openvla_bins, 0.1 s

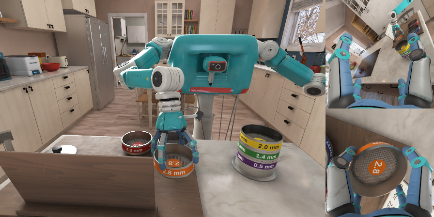R 30 133 468, 8 100 4, -50 8 -86, 110, tips 0 -63 124, 62 0 124, 0 61 124, -62 0 124. L 635 -156 524, -91 22 -35, -40 -29 87, 126, tips 0 73 123, 73 0 123, 0 -73 123, -73 0 123. Base. Camera 375, 0 -94 -35

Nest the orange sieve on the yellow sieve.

138 113 125 128 128 128 193 128 128 128 128 128 128 128 128 128 128 128 128 128 128 128 128 128 128 255 128 128 128 128 128 128 128 128 128 128 128 128 128 128 128
